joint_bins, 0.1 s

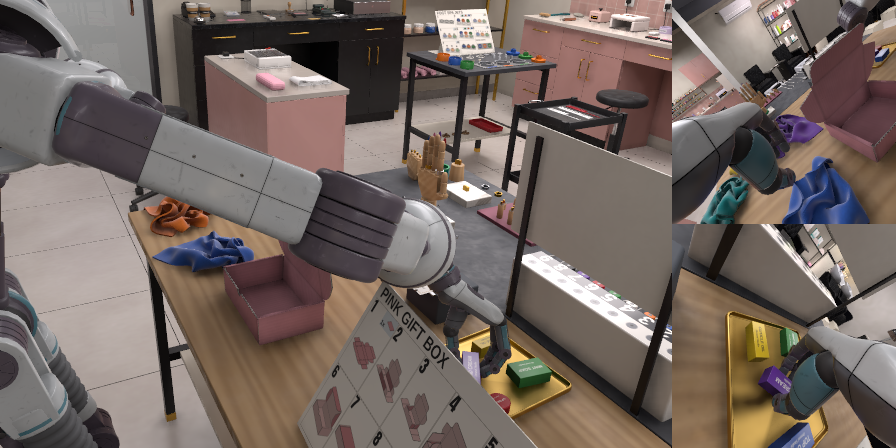R joints 78 42 -104 82 38 -75 90, 728 -362 31, -17 -22 -96, 81 -59 -1, 30, tips 22 31 153, 30 81 155, 5 81 155. L joints -9 77 -17 141 16 -45 56, 428 278 182, 19 -6 -98, -93 30 -20, 31, tips 21 -32 153, 30 -83 154, 6 -83 154. Torso joints 565. Base. Camera 36 -1096 794, 42 80 -44, 89 -45 3

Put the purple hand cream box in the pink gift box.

128 128 128 128 128 128 128 58 128 128 128 128 128 128 128 128 128 128 128 128 128 128 128 128 66 128 128 128 128 128 128 128 128 128 128 128 128 128
